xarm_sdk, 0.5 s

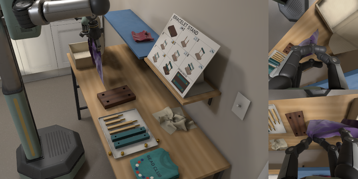R 445 -95 328, 11 -2 -99, -2 100 -2, 1, tips 0 -12 145, 23 77 145, 0 6 145, -23 77 145. L 444 103 331, 5 -5 -100, 70 72 0, 1, tips 0 9 144, 23 18 115, 0 -9 146, -23 18 115. Base. Camera 81 -1495 1113, 33 72 -61, 92 -39 3
right.set_servo_cartesian([444.6, -94.7, 328.0, -178.9, 6.6, -178.8])
right.set_gripper_position(4)
right.move_thumb(0.0, -11.9, 144.7)
right.move_index(23.0, 77.4, 145.2)
right.move_middle(0.0, 6.4, 145.5)
right.move_ring(-23.0, 77.3, 144.9)
left.set_servo_cartesian([444.4, 102.8, 330.8, 180.0, 4.4, 135.7])
left.set_gripper_position(5)
left.move_thumb(0.0, 8.9, 144.3)
left.move_index(23.0, 18.5, 115.4)
left.move_middle(0.0, -9.5, 146.3)
left.move_ring(-23.0, 18.5, 115.3)
base.move(0.0, 0.0, 0.0)

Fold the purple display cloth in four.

right.set_servo_cartesian([444.6, -94.5, 328.1, -179.0, 6.6, -178.8])
right.set_gripper_position(0)
right.move_thumb(0.0, -4.7, 141.5)
right.move_index(23.0, 77.3, 145.2)
right.move_middle(0.0, -2.6, 141.5)
right.move_ring(-23.0, 77.4, 144.9)
left.set_servo_cartesian([444.3, 103.0, 330.9, 179.9, 4.3, 135.7])
left.set_gripper_position(0)
left.move_thumb(0.0, 6.4, 143.4)
left.move_index(23.0, 18.6, 115.4)
left.move_middle(0.0, -3.0, 143.3)
left.move_ring(-23.0, 18.6, 115.3)
base.move(0.0, 0.1, 0.0)
